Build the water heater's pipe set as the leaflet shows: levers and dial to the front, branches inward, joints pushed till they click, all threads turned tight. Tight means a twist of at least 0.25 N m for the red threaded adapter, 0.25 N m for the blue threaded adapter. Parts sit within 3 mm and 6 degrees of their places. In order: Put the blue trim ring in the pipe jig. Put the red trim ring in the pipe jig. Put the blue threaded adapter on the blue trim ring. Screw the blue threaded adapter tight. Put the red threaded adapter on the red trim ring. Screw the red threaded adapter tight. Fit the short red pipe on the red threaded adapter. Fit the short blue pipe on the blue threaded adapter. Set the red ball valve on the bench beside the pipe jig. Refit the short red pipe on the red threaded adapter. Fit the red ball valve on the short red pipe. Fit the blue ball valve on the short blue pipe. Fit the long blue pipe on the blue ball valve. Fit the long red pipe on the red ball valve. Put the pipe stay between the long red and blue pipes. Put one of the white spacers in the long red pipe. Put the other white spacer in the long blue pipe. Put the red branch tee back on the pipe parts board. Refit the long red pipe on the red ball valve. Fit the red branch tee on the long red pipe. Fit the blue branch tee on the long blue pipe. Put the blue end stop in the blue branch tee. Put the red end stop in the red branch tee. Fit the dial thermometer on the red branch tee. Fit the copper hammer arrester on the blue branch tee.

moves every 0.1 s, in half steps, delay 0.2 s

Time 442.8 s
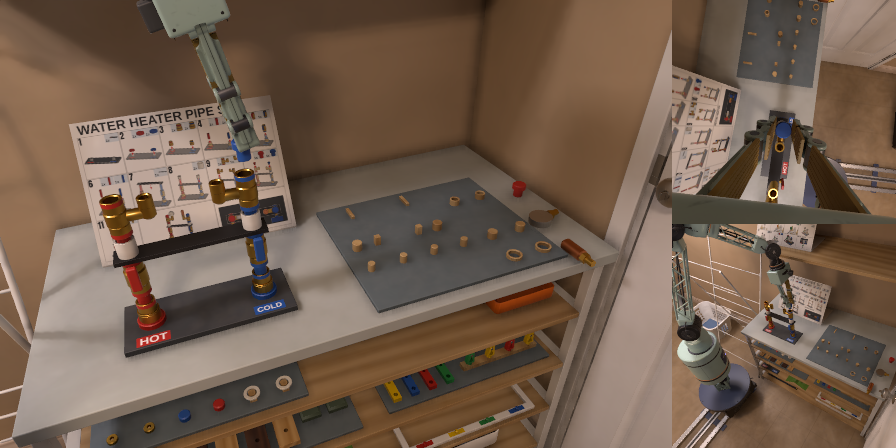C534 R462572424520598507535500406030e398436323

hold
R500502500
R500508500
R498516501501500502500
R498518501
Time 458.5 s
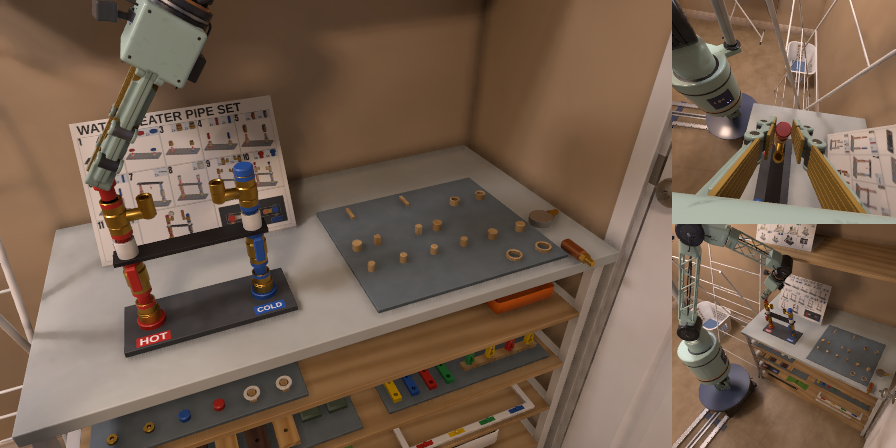C534 R414576407445581480465500594030e411444338

R500506500
hold
hold
hold
R500506500
R500514500
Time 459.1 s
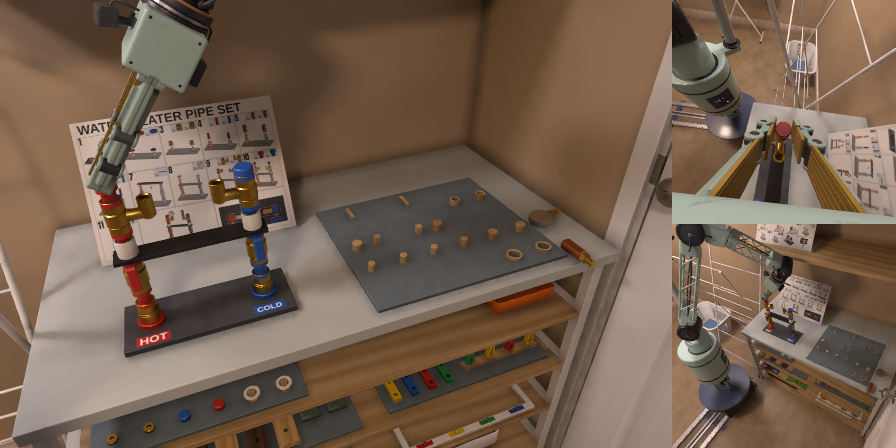C534 R414577407445581480465500594030e411444339

R500516500
R500514500
R498514501
R497518500500500497500
R496518498
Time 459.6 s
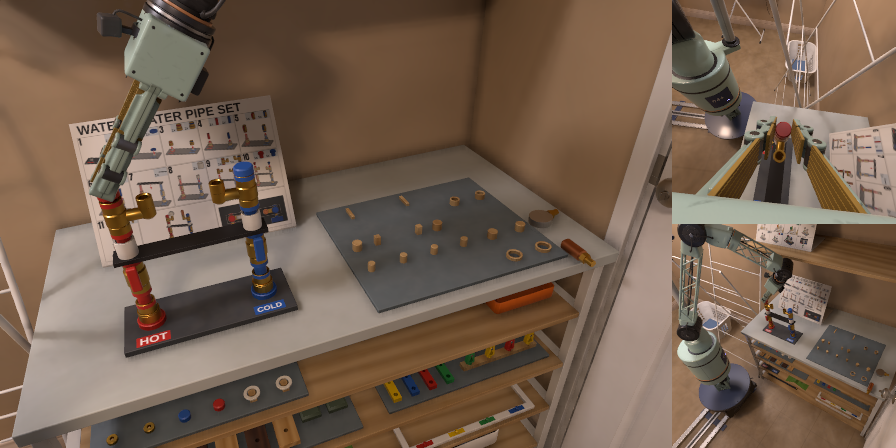C534 R414581407444581480465500594030e412445340

R496524498502502496500
hold
hold
hold
hold
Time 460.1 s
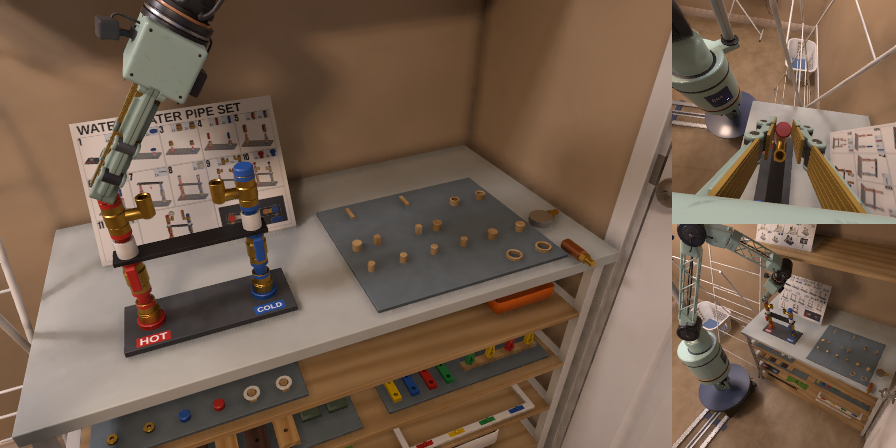C534 R414581407445581480466500594030e412445340

R498512501500500500500
R501504502
R501498502500500500500
R500496500
R501494502500500500500
hold
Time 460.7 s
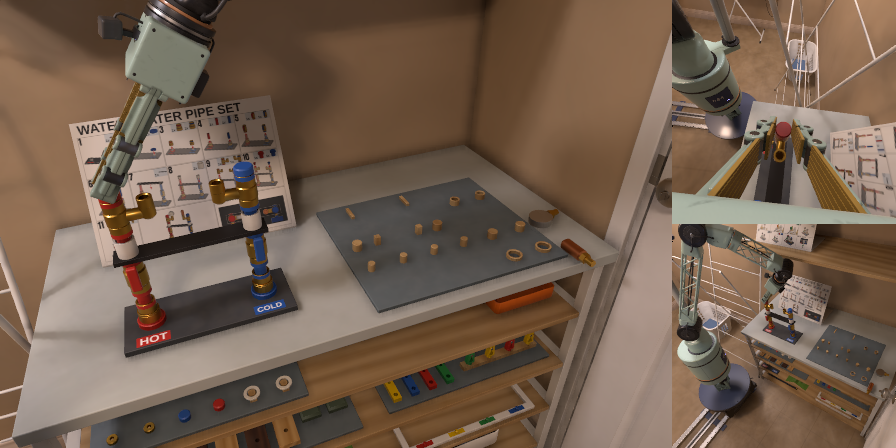C534 R414581407445581480466500594030e412445340

hold
hold
R501494502501500502513
hold
hold
R500494500500500500500
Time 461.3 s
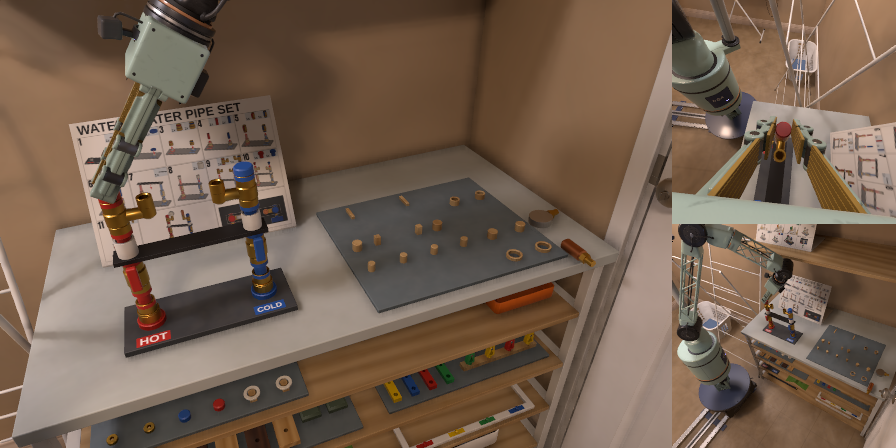C534 R414581407445581479465500594030e412445341

hold
hold
R506494500
R515480505
R526470506
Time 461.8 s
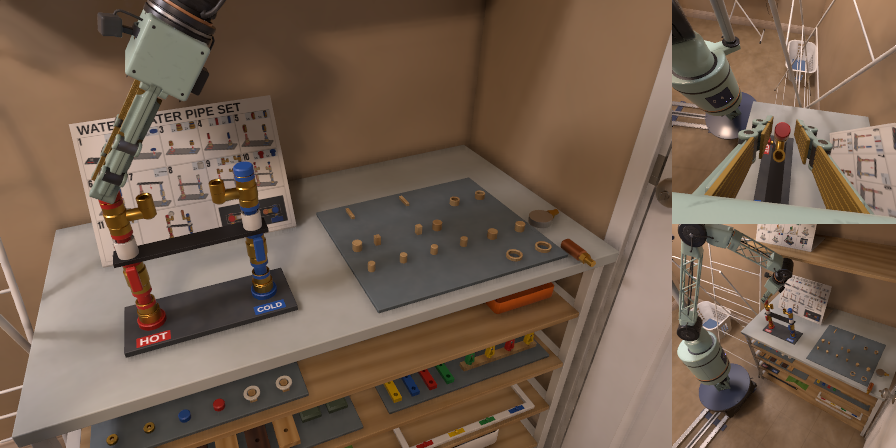C534 R415579407445581479465500594043e412445340

R539472503502498499500
R560478499506494500522
R583484495510490499500
R604490495517480496500
R611496494523470490500
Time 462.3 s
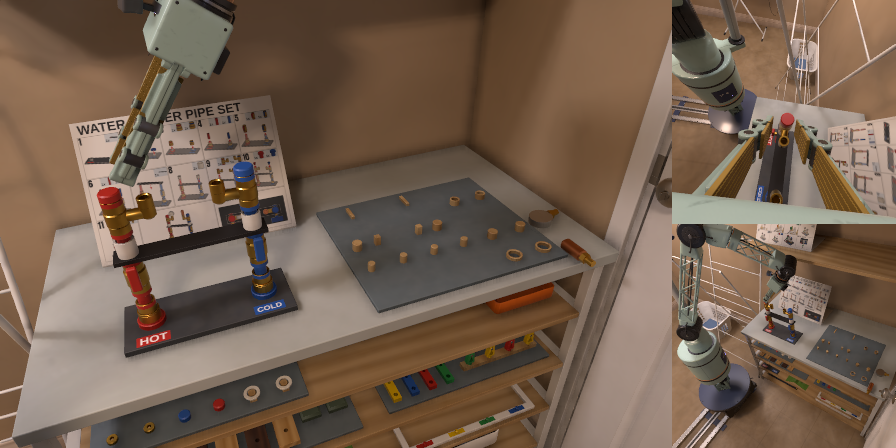C534 R428573408446582481462496592052e417446338

R614500497528462486500
R612504501529458485500
R615508504530454482500
R616514508528452481500
R613516511524450479500
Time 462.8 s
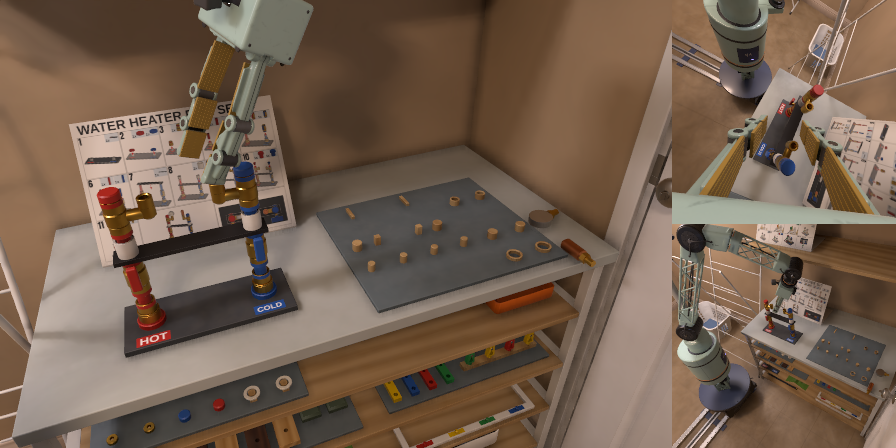C534 R458573407459590487433480572065e424447336

R612518514523450478500
R612520520523448478500
R613522521523448478500
R612526525522448476500
R610528527519448476500
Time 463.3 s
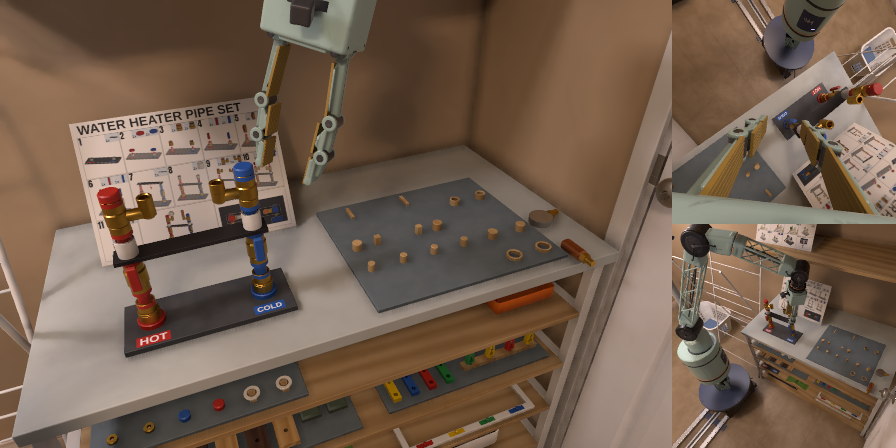C534 R487578411477597492407480530065e432451338

R608530531516446473500
R608534533513446473500
R604532537513446473500
R603534540512444471500
R603538543509444471500
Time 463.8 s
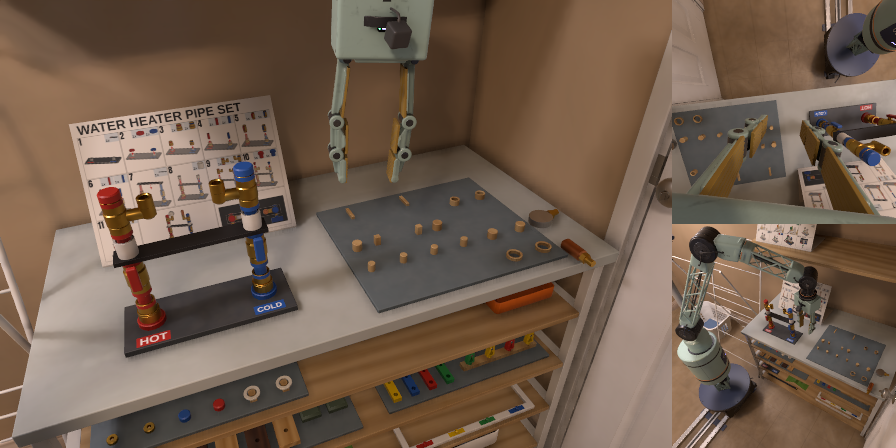C534 R515585419496600499402496480065e441457343

R600540546508444472500
R600542548506444471500
R596542550505444469500
R594542551502444469500
R593546552499444469500
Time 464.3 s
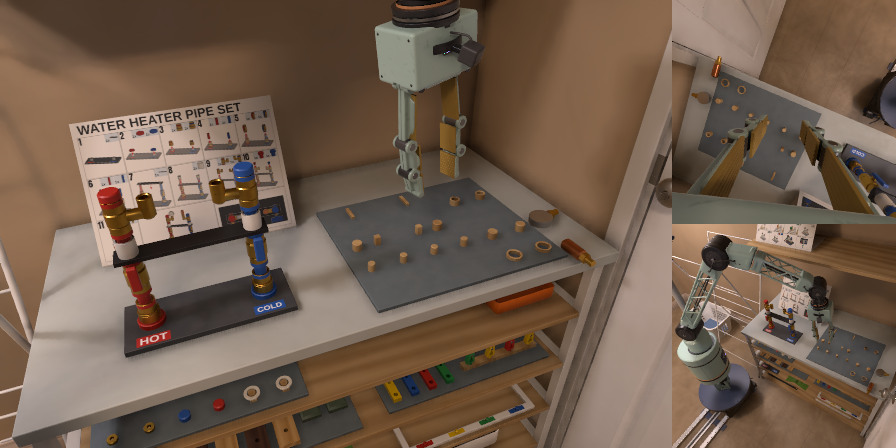C534 R541595430515599506426515435065e451466350

R591546556499446469500
R589548558498444467500
R588550559497444466500
R585552562494446466500
R582554564493446464500
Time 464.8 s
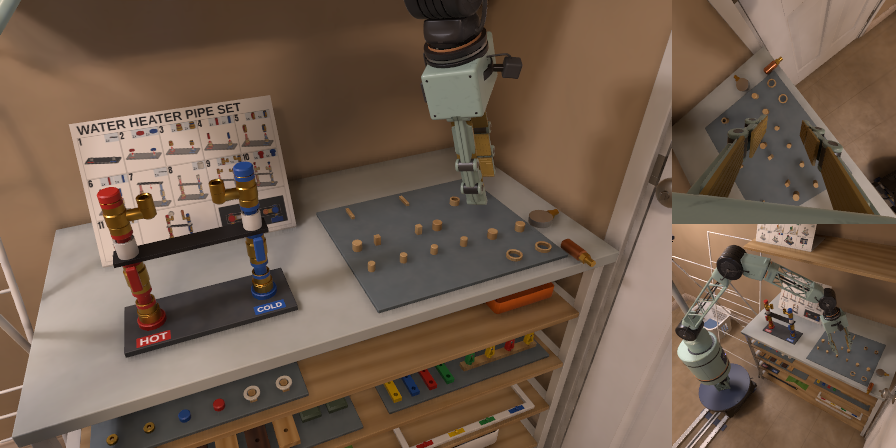C534 R565608444532594514471524407065e461478359

R580556565491446465500
R577554565490446464500
R576558567487448464500
R570560566488454465500
R569562565491462471500
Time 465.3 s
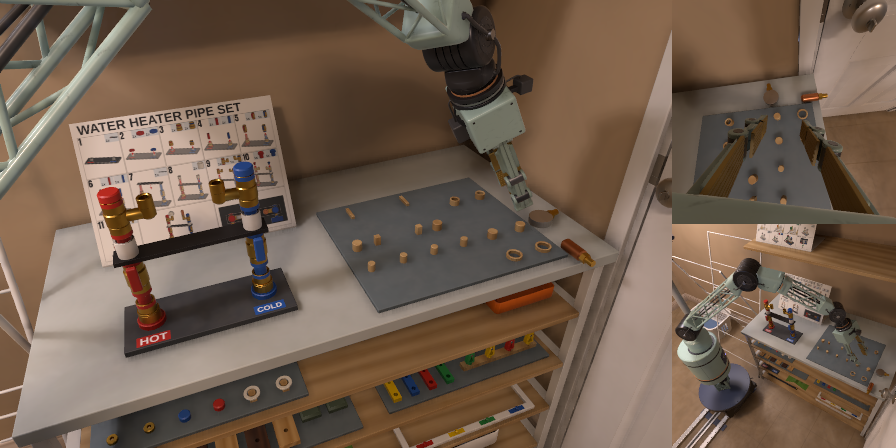C534 R586622461547586523524513404065e471495369

R564560559493472477500
R555556548497482484500
R540542534501490489500
R528532521
R515518511
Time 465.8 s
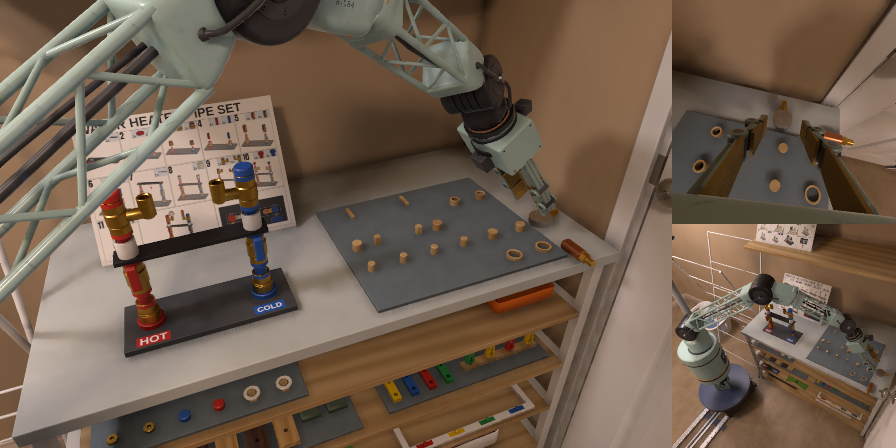C534 R600637474553580527546500411065e480516378

R507508505
hold
hold
hold
R507510505497500497500
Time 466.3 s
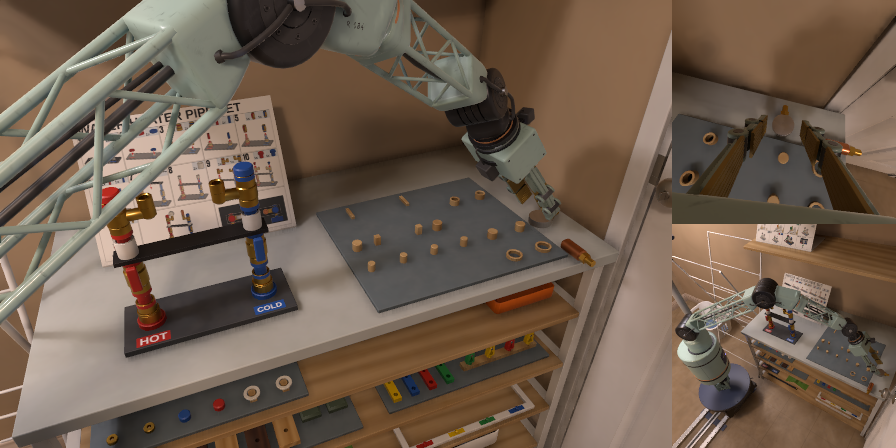C534 R602639476554579529546501411065e481518379

R513520509
R519532513497502497500
R520528511497502497500
R518524511
R514520507
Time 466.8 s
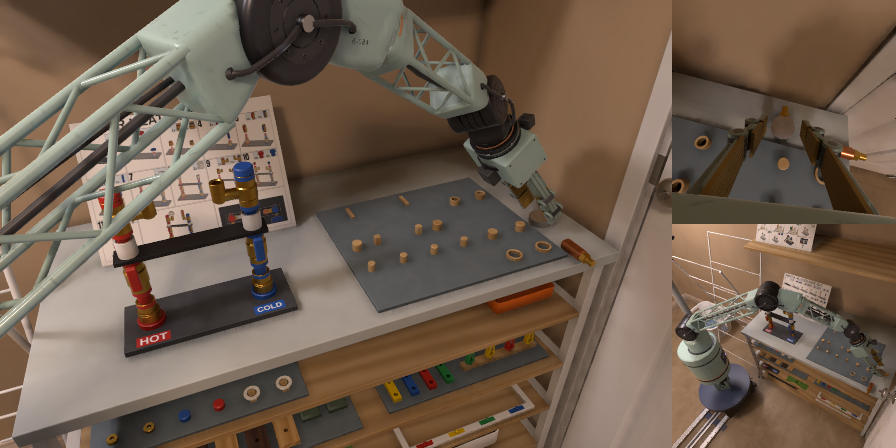C534 R606644478556579527546498411065e483525381

R511514504
R508510503
hold
R501504502
hold
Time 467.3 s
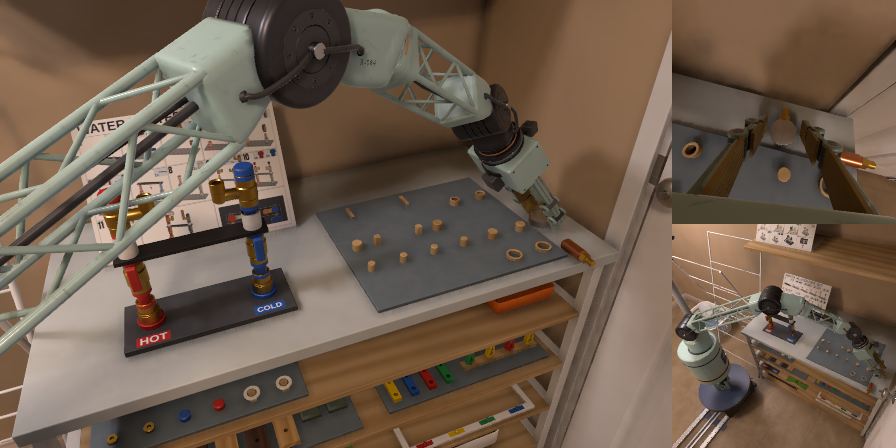C534 R608648479556579526546497411065e484530383

hold
hold
R500500500500500500473
hold
hold
hold
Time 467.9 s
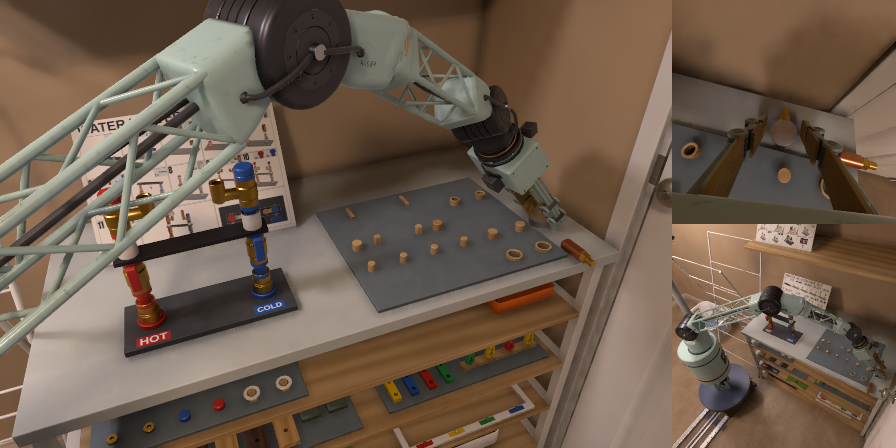C534 R608648479556578526546497411059e484530383

hold
hold
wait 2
R500484500
R496468498
R481452493498500501500
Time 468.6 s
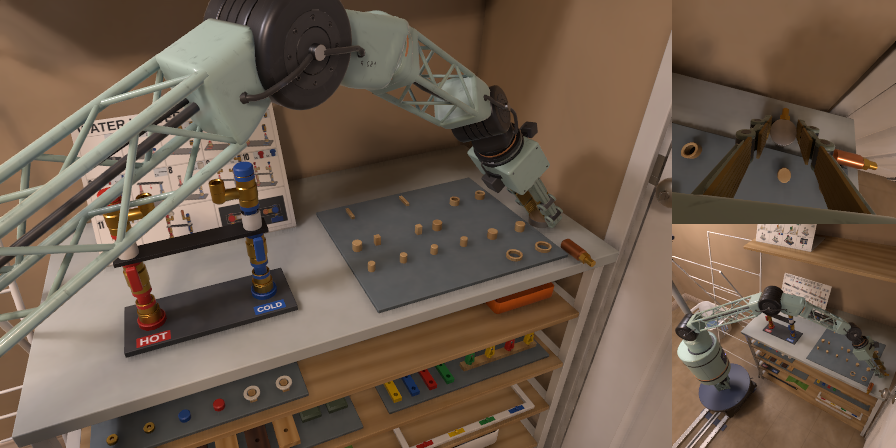C534 R608648479556578526546497411048e484530383

R461448486498500504500
R439440476495502510500
R423434469492502515500
R414434468490502522500
R410436469487502527500
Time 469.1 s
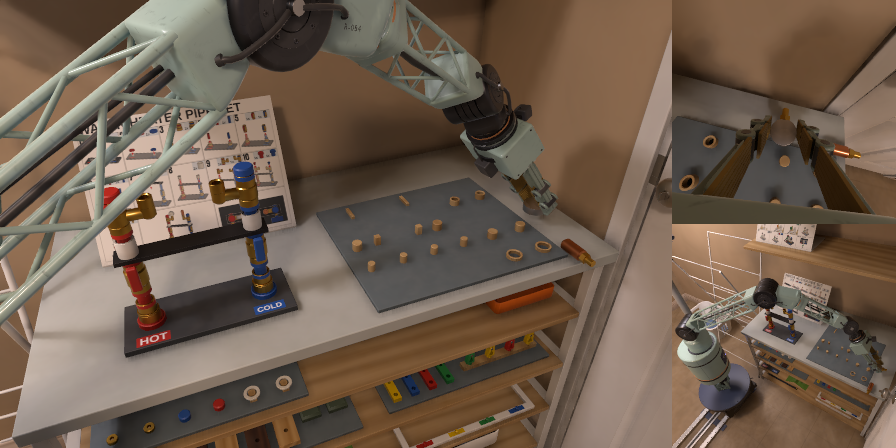C534 R599634476554580526545498411048e477512378

R409438468485502532500
R406440465485502532500
R406442465486502530500
R405444466486502530500
R405444466485502532500
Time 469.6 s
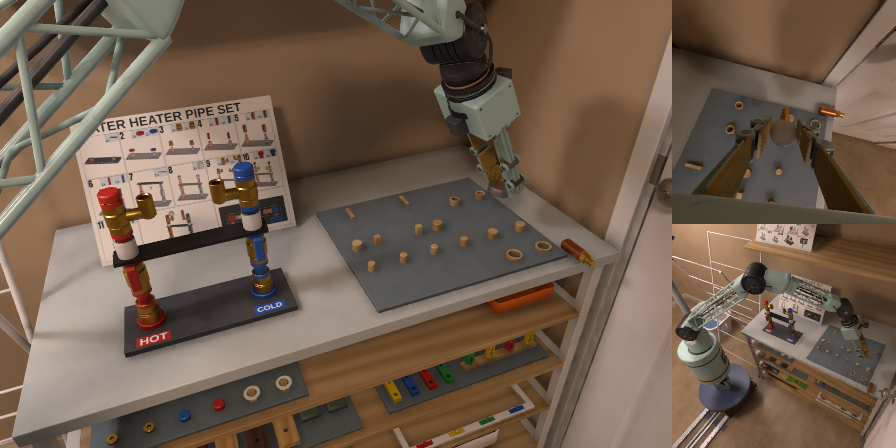C534 R575618467537591517544499410048e467495373

R405446466485500532500
R405446466486500533500
R405446466486502533500
R403446465485502532500
R402448466485502532500
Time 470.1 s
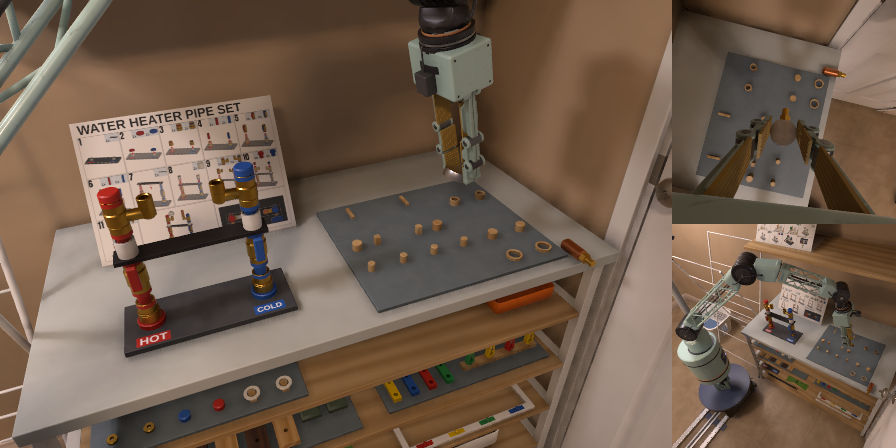C534 R551604457516598508543500410048e460485368

R401450464485502532500
R402452466485502532500
R401452464486500533500
R402450463486500533500
R402452463486502533500
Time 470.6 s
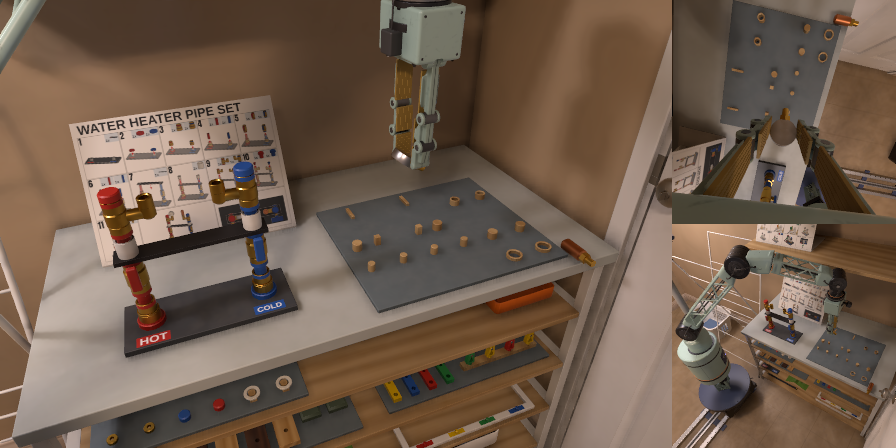C534 R525590448493600498541501409048e454478365

R401452464485502532500
R399456466485502532500
R398456464485500532500
R398456464486500533500
R398456464486500533500
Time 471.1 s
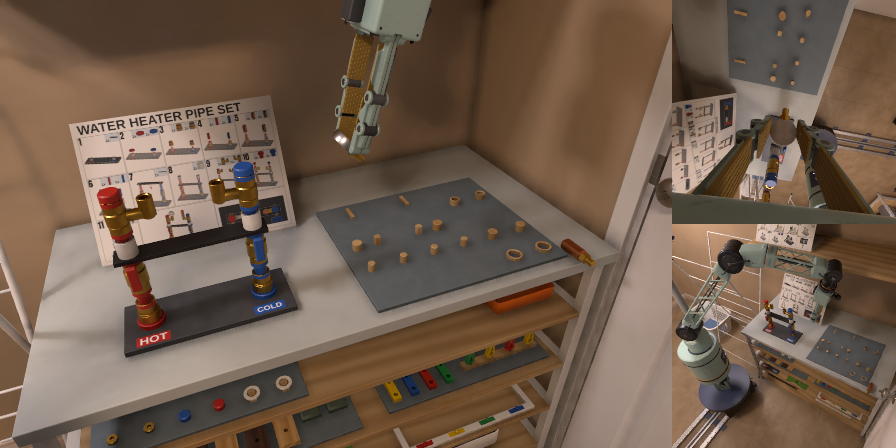C534 R499578438470595488539501408048e448472361

R399460463486502533500
R398462461486502533500
R398464461485502532500
R396468463485500532500
R395470464488500532500
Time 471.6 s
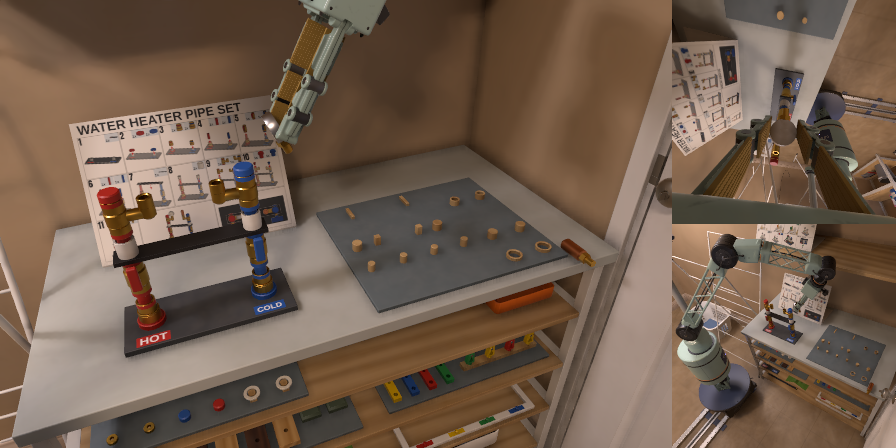C534 R473568428448583480538501407048e443466358

R394474462488502532500
R395482461488502529500
R396492463488500526500
R405508466490500522500
R420524471493500517500
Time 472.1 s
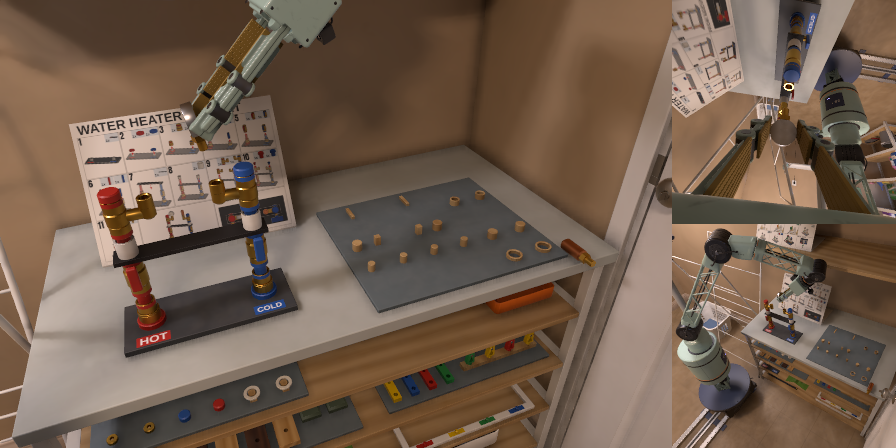C534 R445562418431567473536500407048e436461355

R443540480496500511500
R464548489498500507500
R483544496
R494532500
R500516500
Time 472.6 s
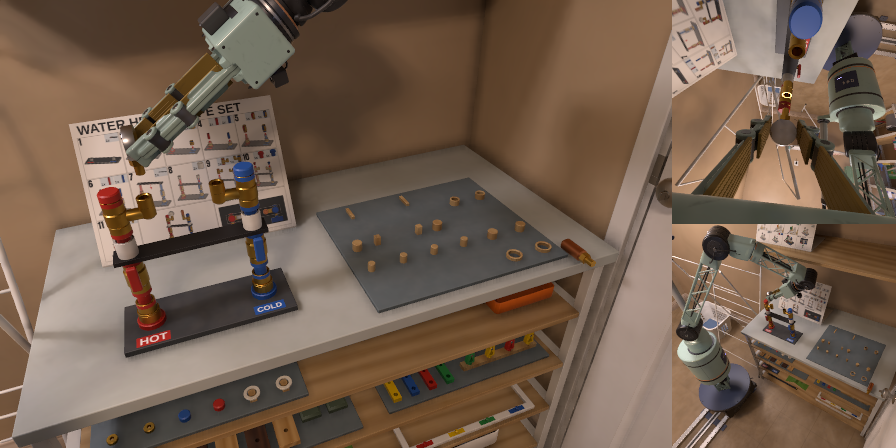C534 R429571412424557470536500407048e434461357

hold
hold
hold
R500508500
R501516502498500501500
